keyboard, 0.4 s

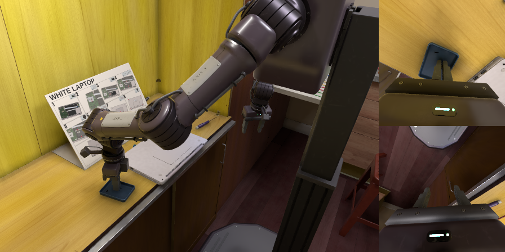R 307 684 1069, -3 99 17, -98 0 -18, 60. L -214 725 738, 0 100 0, 4 0 100, 3. Base. Camera 1501, 3 54 84, 100 -5 0

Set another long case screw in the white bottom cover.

L> a6 r20 s3
